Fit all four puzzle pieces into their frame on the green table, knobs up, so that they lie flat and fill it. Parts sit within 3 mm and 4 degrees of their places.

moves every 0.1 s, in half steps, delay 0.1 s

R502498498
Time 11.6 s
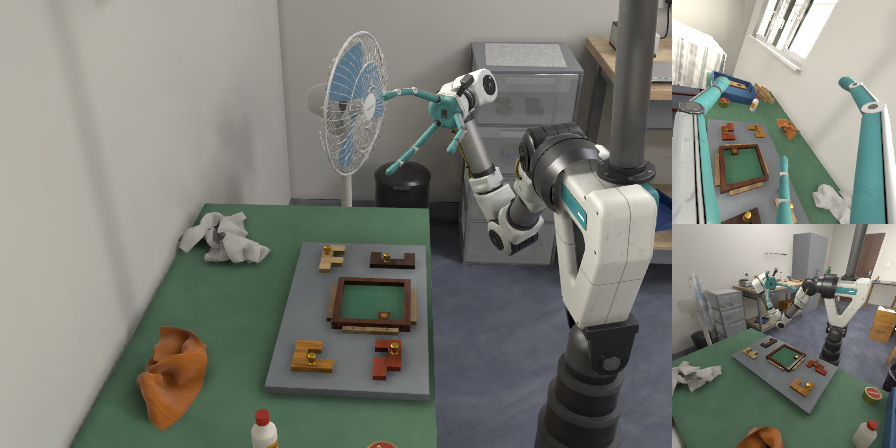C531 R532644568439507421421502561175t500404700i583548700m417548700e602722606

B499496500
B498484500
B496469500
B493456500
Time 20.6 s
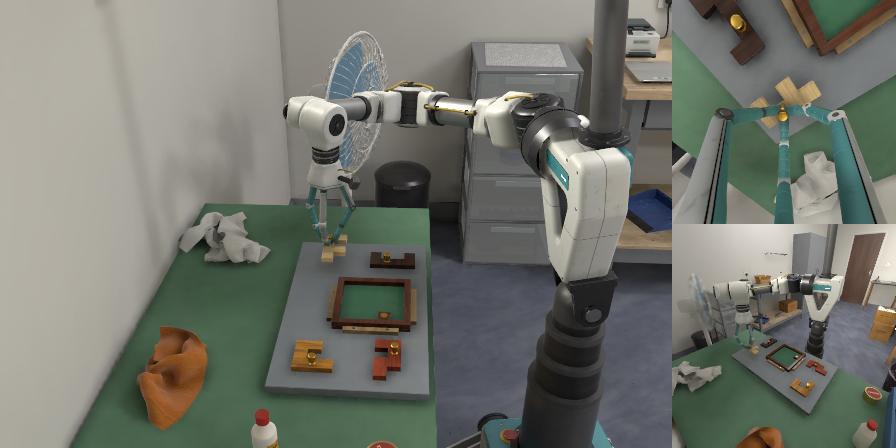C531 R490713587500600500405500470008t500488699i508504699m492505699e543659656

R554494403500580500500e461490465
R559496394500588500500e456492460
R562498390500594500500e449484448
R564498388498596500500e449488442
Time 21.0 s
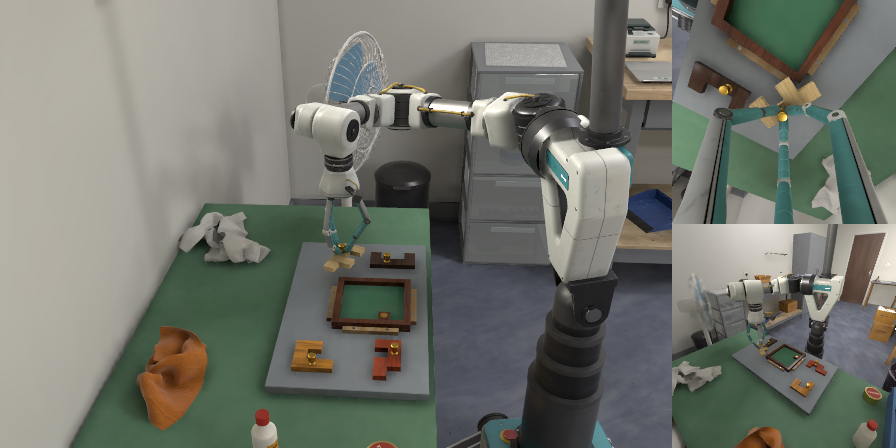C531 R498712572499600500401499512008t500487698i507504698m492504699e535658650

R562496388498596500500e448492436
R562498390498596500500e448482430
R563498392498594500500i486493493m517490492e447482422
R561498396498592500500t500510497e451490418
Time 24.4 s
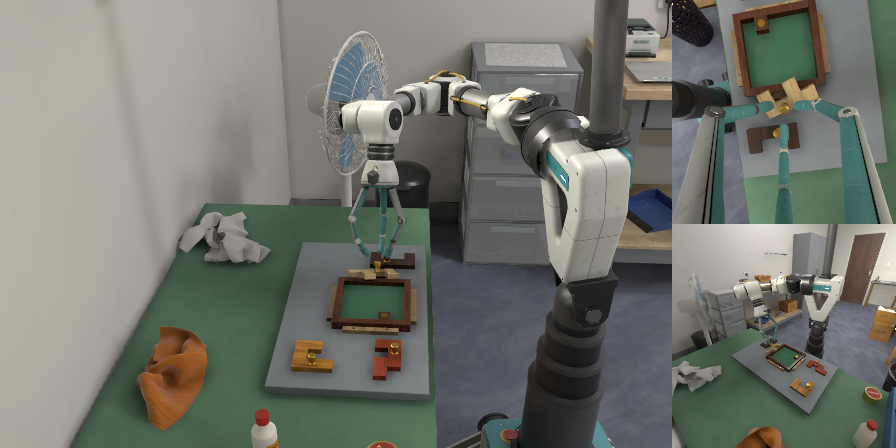C531 R517712571495593463428523566036t500475700i521512700m479512700e568658672

R502508496t500505500i495498500m504498500
R499520492500500498500
R499528488t500505500i495498500m504498500
R499530486t500505500i496497500m504497500
R501526486t500505500i496497500m504497500
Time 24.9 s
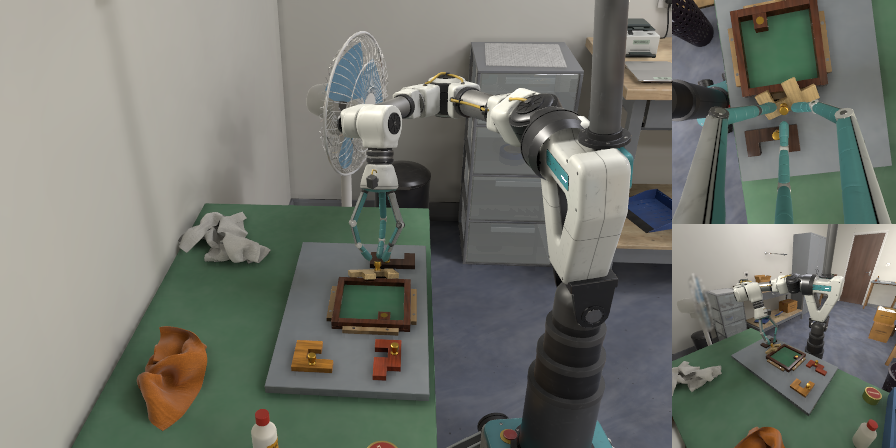C531 R517715571496593462428524566026t500480700i516510700m483510699e568659671

R501520490t500505500i496497500m504497500
R501512492t500505500i495497500m504498500
R502504496t500505500i495498500m504498500
Rt500501500i499500500m501500500
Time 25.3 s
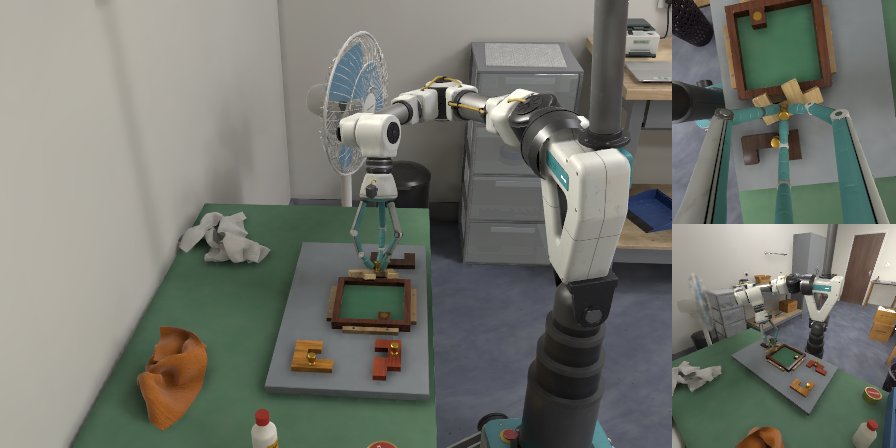C531 R517719569496593462429524566015t500487700i512507700m487507700e567661671

Rt500506498i492496497m508495497
Rt500511495i485491493m516491493
Rt500516493i479488490m522488490
Ri481488491
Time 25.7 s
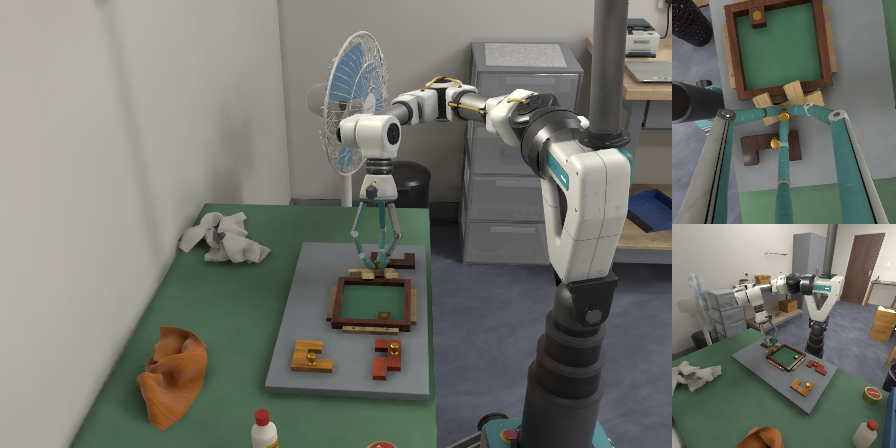C531 R517720569496593462429524566010t500489699i509506699m489506699e567661671

Rm520489491
Rt500513495
Rm519490492
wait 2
R502486498
R502472498
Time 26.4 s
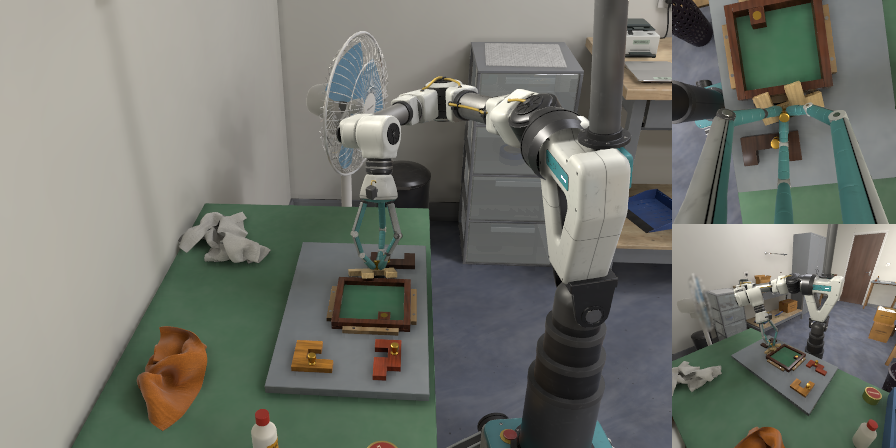C531 R517720569496593462429524566008t500490698i508505699m490505699e567661670

R502454498
R503444494
R504444478506502499500
R504452455512506497500
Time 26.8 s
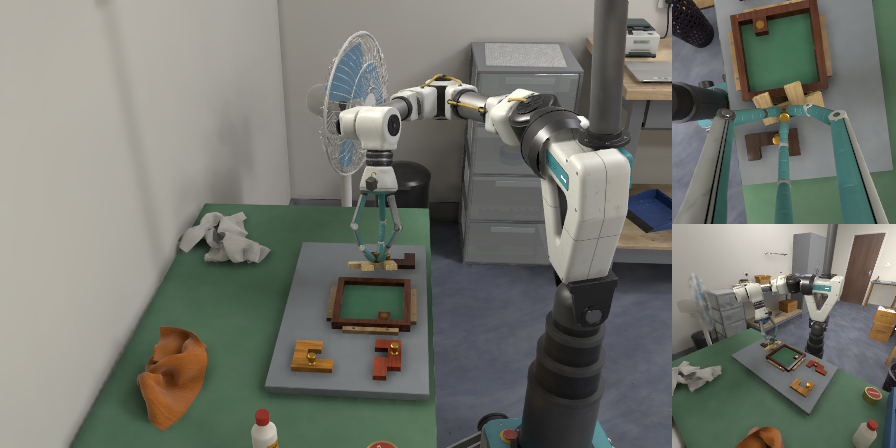C531 R517713569496593462429524566008t500490698i508505699m490505699e566660670

R504466415524512494500e368512417
R505482381533516491500e324486373
R509490355541520492500e302440331
R508494347546522494500e316396302
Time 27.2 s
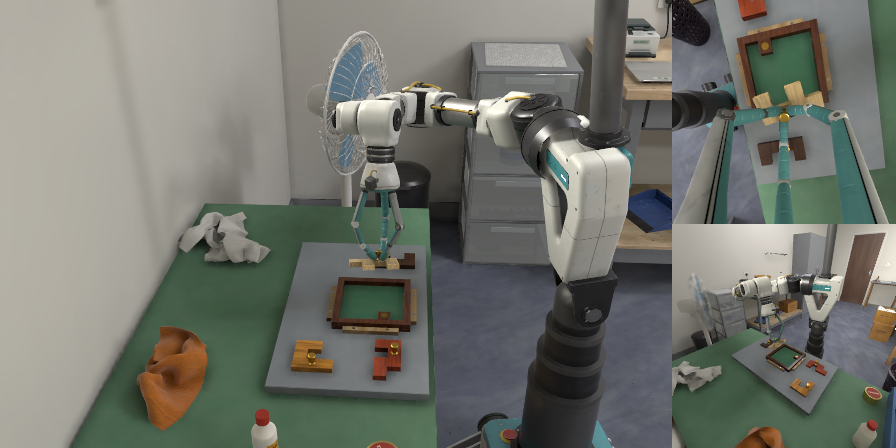C531 R517708558498596473433519572008t500490698i508505699m490505699e545661658

R509502371540518496500e366404321
R508514407530514497500e417440363
R508526449516508499500
R504534480
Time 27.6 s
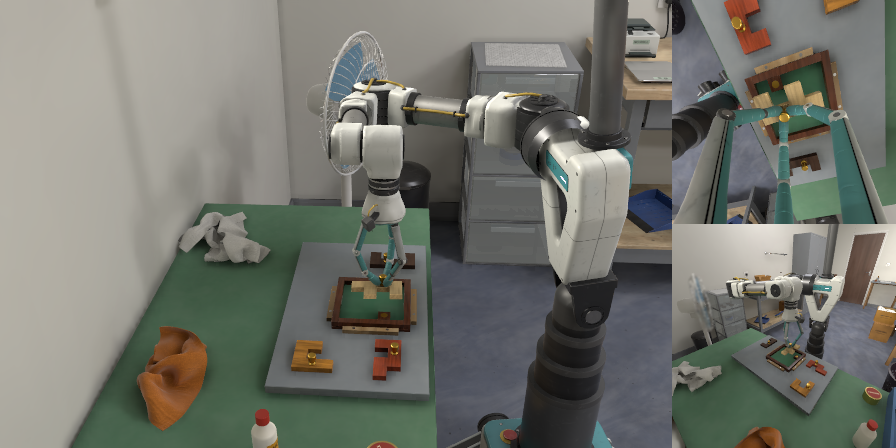C531 R518709536500600497442502582008t500490698i508505699m490505699e518646626

R501534494m520491491
R502528500
R504516498
R504506498
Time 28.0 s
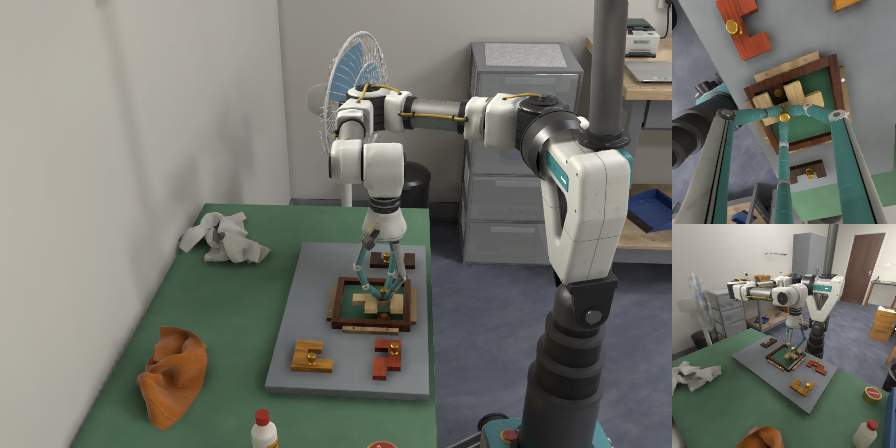C531 R518715534500600500444500583008t500491698i509505699m490506698e516648622

hold
hold
hold
R502502496500502500500
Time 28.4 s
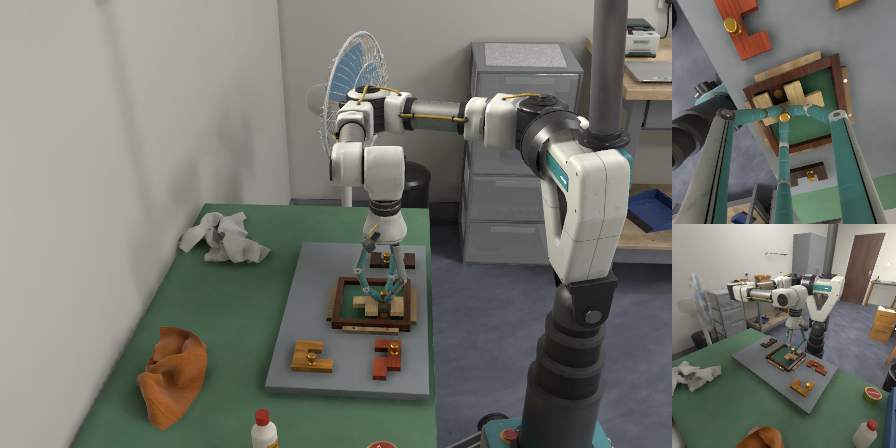C531 R519716534500600500443500582008t500491698i509505699m490506698e516649622

R501504494500504500500
R502508496
R502510496
R502512498
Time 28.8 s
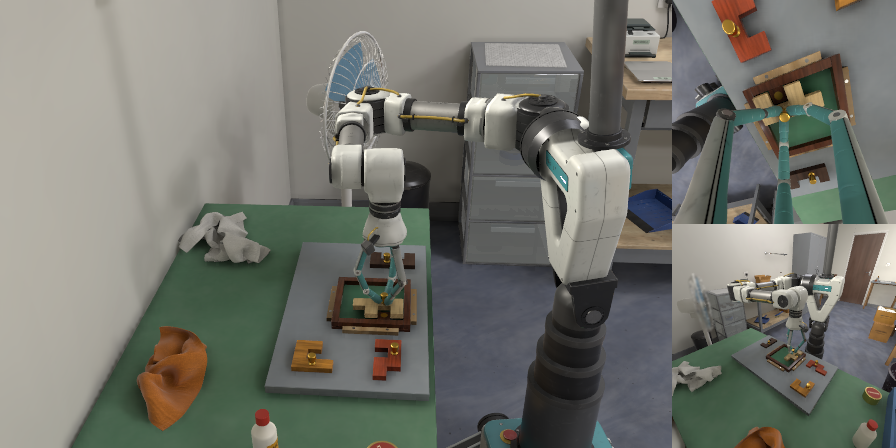C531 R518717533500600500445500583008t500491698i509505699m490506698e515649622

R502512498
R502510498
R504510498
R504510498
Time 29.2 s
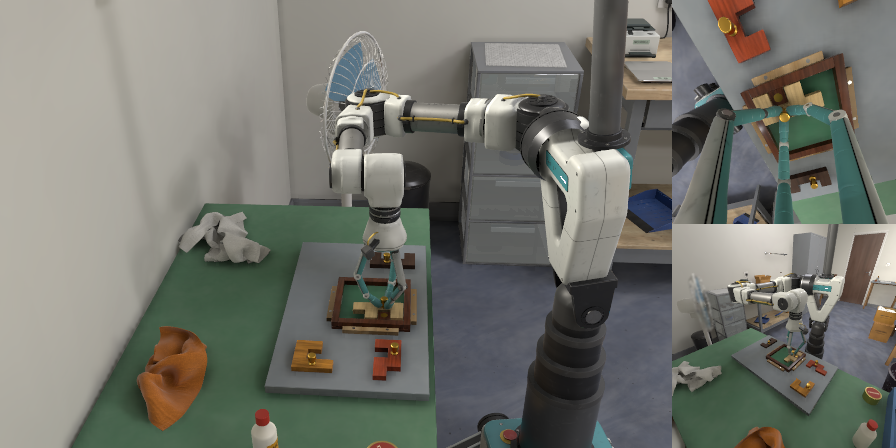C531 R518719533500600500445501583008t500491698i509505699m490506698e516651622

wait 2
R502500498t500510497i485491494m516492494
Rt500504499i494496498m506497498
Rt500499500i501500500m499500500
R502496498t500499500i501501500m499501500
R502490500t500498500i502501500m499501500
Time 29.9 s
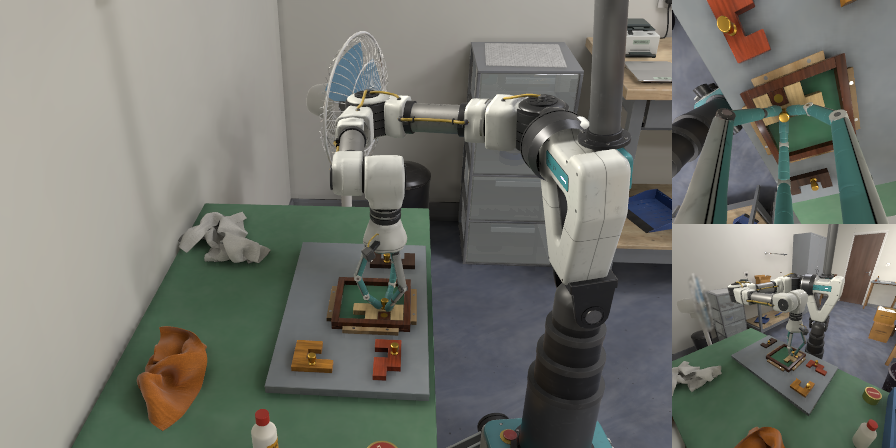C531 R519720533500600500445500583010t500489699i509506699m489506699e516651621

R502480498t500498500i502501500m498501500
R502466496t500495500i505503500m496503500
R503458490500498500500t500489500i510505500m490506500
R505462467500490500500
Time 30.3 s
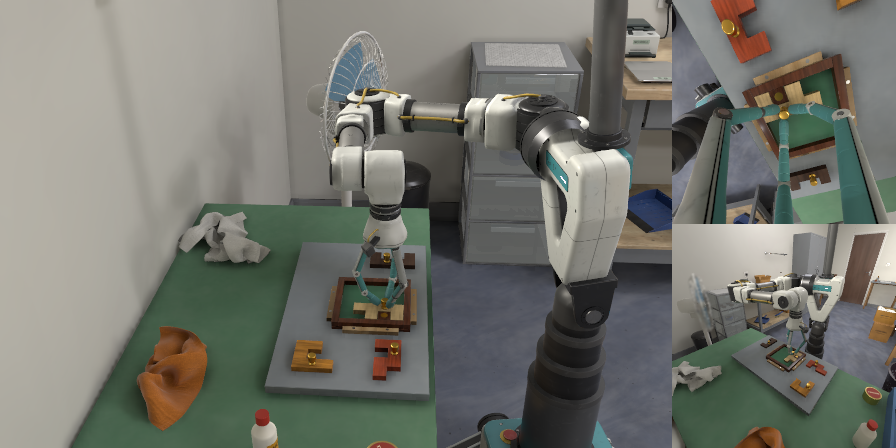C531 R519716533500600500445500583019t500484699i514508699m486509699e515650621

R507472439500478500500t500494501i505503501m495502501
R509484403502466500500
R513492376502456500500
R515496370500454502500
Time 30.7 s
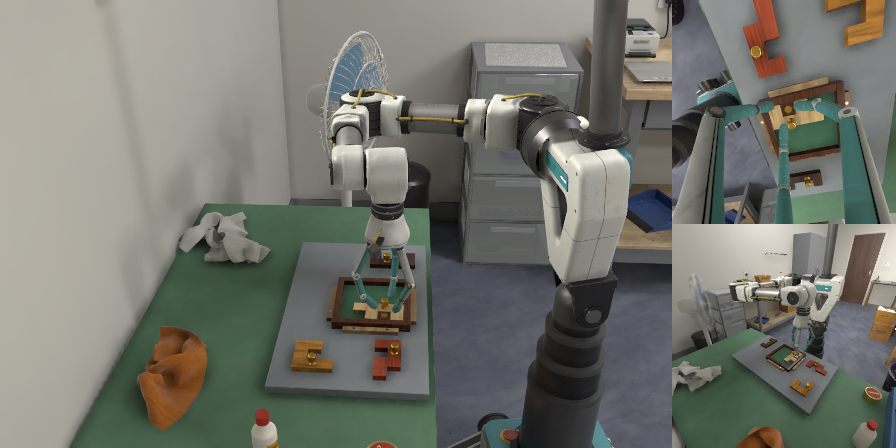C531 R519712522501600500434500575036t500476700i521512700m479512700e512647612

R513498380500456502500
R510502411498468502500
R507506441498478500500
R505508471
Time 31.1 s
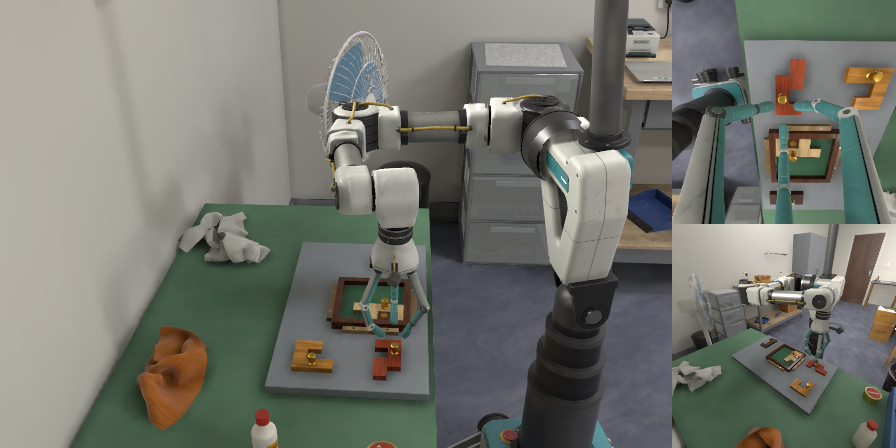C531 R521712503500600501418500557035t500476700i521512700m479512700e508647591

R503508490
hold
hold
hold
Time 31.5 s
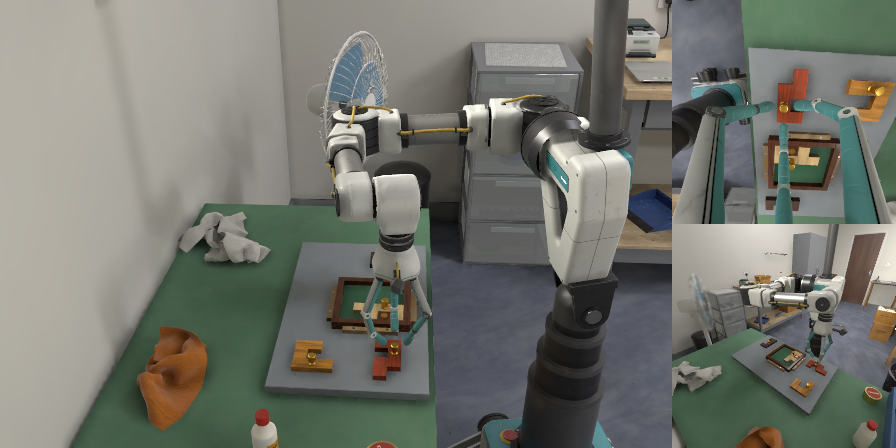C531 R521714501500600500416500554035t500476700i521512700m479512700e507648588

R502510498t500503500i497498500m503499500
R502522498t500506500i495497500m505498500
R504532498m505498500
R504534498t500506500i495497500m505497500
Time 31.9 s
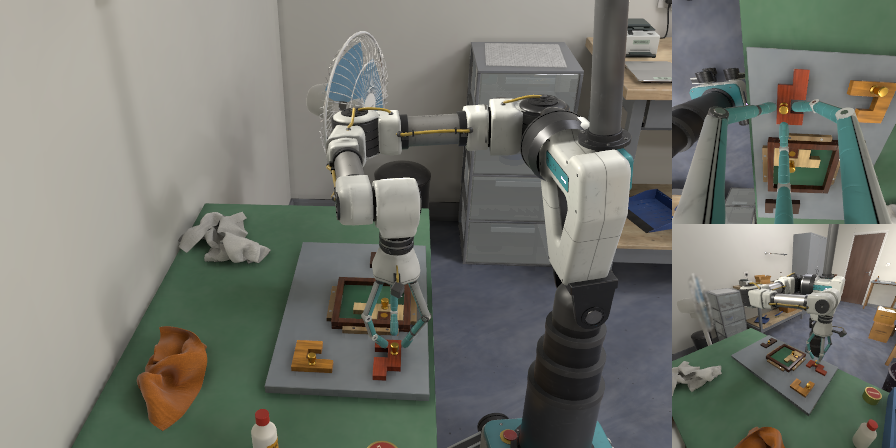C531 R521716501500600500416500554027t500481700i517510700m482510700e507649588

R504530498t500506500i495497500m505497500
R502524498t500506500i495497500m505497500
Rt500506500i495497500m505497500
Rt500506500i495497500m505497500
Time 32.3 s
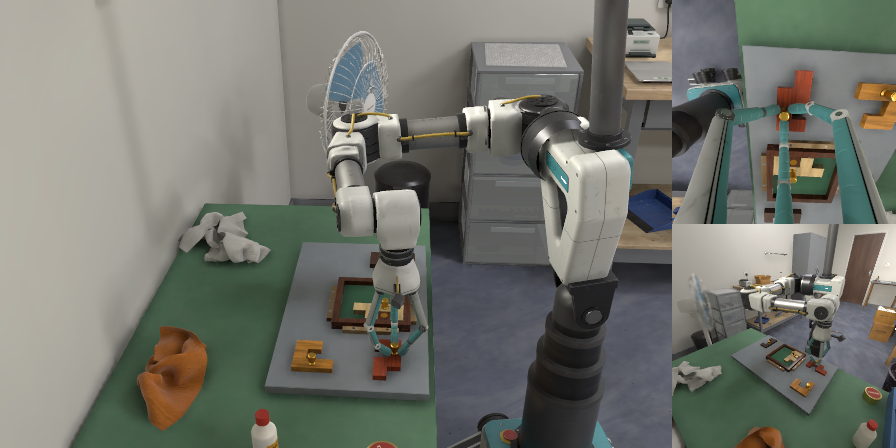C531 R521721500500600500416500554014t500488700i512507700m488507700e508652588

Rt500501500i499499500m501499500
Rt500507497i492495496m508495496
Rt500513495i484491493m516491493
Rt500518493i479488490m521488490
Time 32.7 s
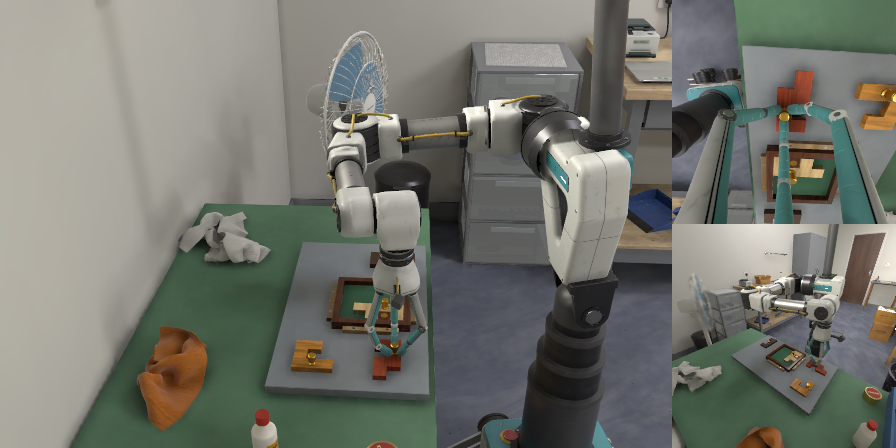C531 R521721500500600500416500554010t500489700i510506699m490506699e508652588

hold
Rt500515494
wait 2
R502490500
R502478500
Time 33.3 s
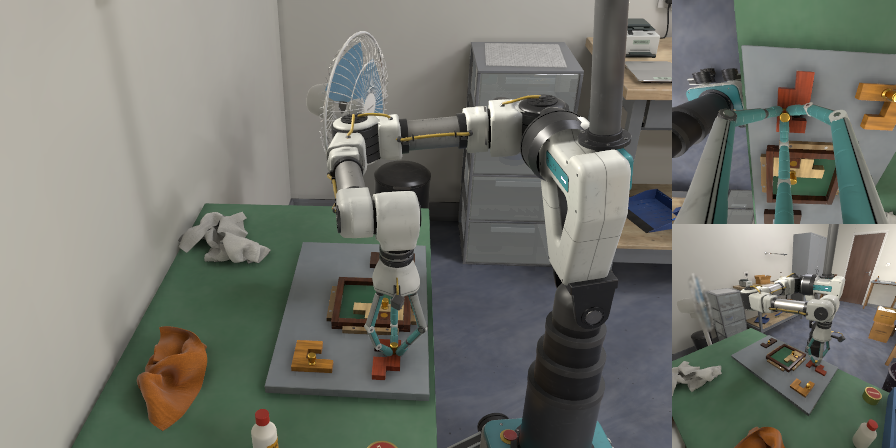C531 R521722500500600500416500554008t500491699i509506699m490506699e508652588

R502458498
R502446498
R500442500500506500500
R498446504500516500500
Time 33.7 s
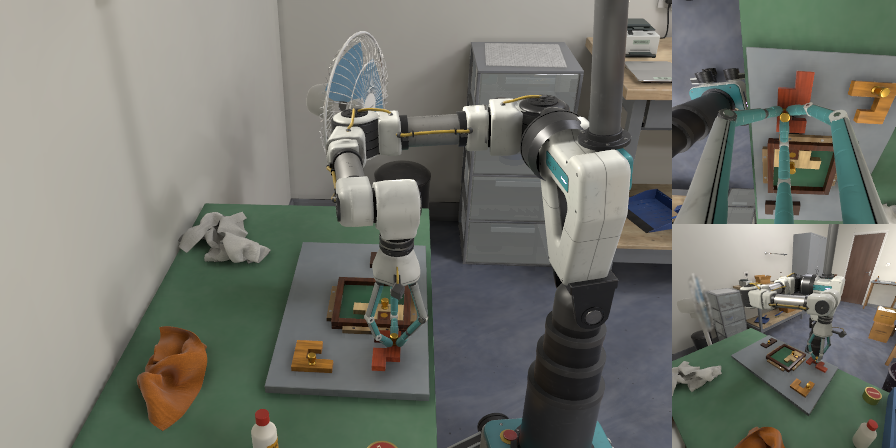C531 R521715500500600500416500554008t500491699i509506699m490506699e508649588

R491462515502538500500
R486478523502562500500
R481490532500586500500
R475494538500602502500
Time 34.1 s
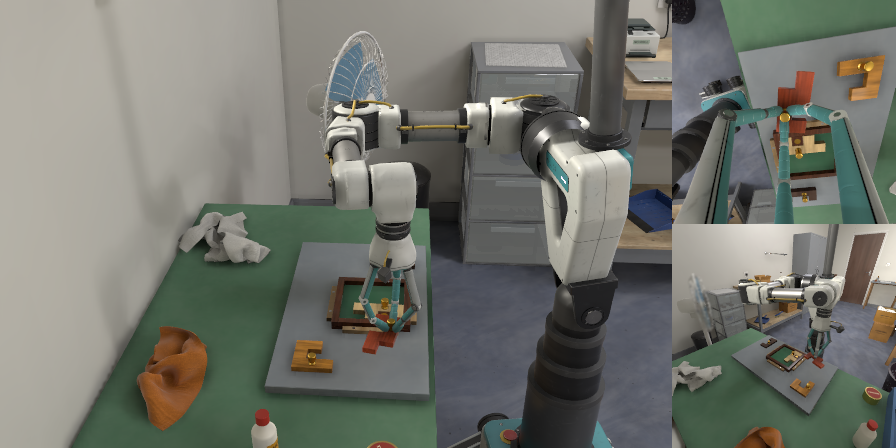C531 R519709503501600500433500574008t500491699i509506699m490506699e508645590

R474496543500610502500e506494550
R474498543502614502500e506494550
R474498543500616500500e508496549
R474498543500616500500
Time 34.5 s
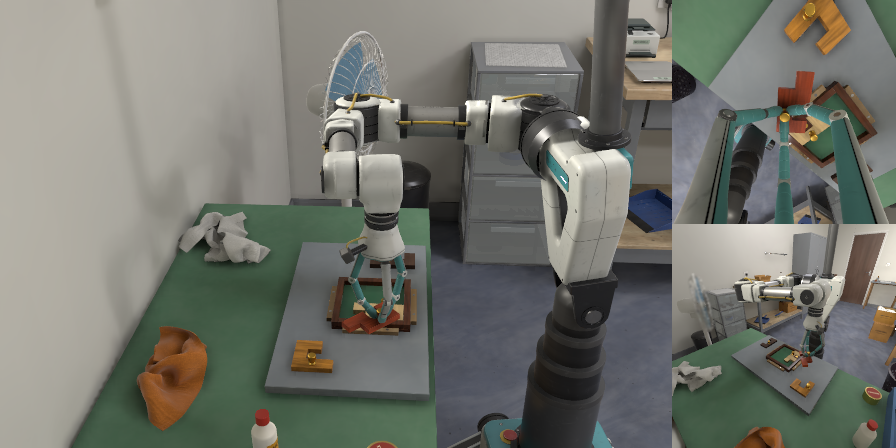C531 R514709511500600500492500600008t500491699i509506699m490506699e509644598

R474498543500616502500
R474498543502616502500
R474498543502616502500
R474498543500616500500
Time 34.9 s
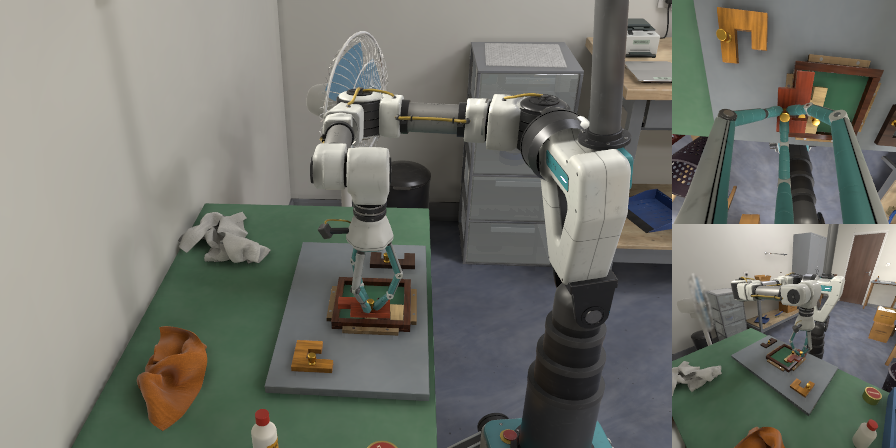C531 R510709519500600500558500581008t500491699i509506699m490506699e510644606

R474498544500616500500
R474498543500614500500
R474498543502614502500
R474498543502614502500
